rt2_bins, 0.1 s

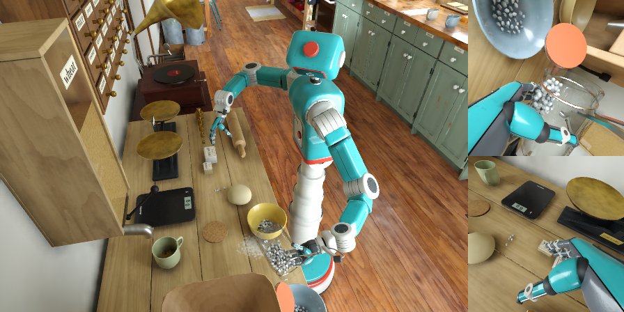R 362 -87 150, -32 54 -78, 92 -1 -39, 63, tips 10 -8 81, 14 69 82, 3 70 83, -8 70 80, -19 69 68. L 270 474 170, 90 -2 44, -44 -12 89, 63, tips 14 9 81, 13 -73 80, 2 -71 83, -8 -69 81, -18 -61 71. Camera 446 901 890, -10 -76 -64, -98 17 -5

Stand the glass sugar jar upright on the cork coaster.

0 128 128 128 128 128 128 0 128 128 128 128 128 128 128 128 128 128 128 128 128 128 128 128 127 126 138 131 128 30 128 128 128 128 128 128 128 128 128 128 128 128 128 128 128
